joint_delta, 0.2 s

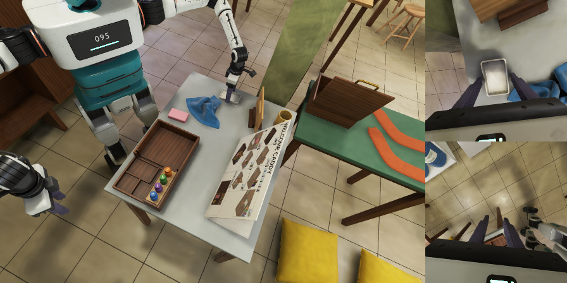R joints 104 57 -107 88 -82 86 -53, 499 -361 173, -1 0 -100, -99 14 1, 42. L joints 104 92 -127 105 83 -67 46, 330 506 25, 1 0 -100, 53 -85 0, 83. Torso joints 387. Base. Camera 897 -152 935, -36 37 -86, 59 80 10

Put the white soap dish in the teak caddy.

L500500500500500500500480
